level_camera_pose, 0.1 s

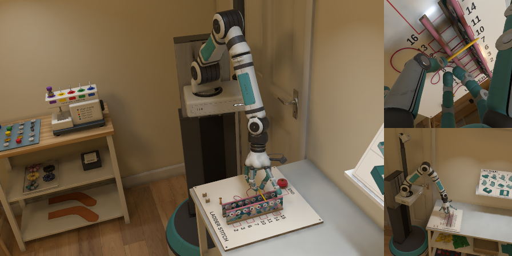R 174 1008 1309, -6 96 -27, -95 -14 -29, 14, tips 0 -15 147, 110 -36 132, 10 12 147, -8 12 146, -111 -36 131. Base. Camera 1095, -4 48 88, 100 9 0
R544752577494596473405486471014t500500500i500500500m500500500r500500500l500500500 B500500500

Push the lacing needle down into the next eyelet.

R544753577494596473405486473014i503499497r499500500l497499497
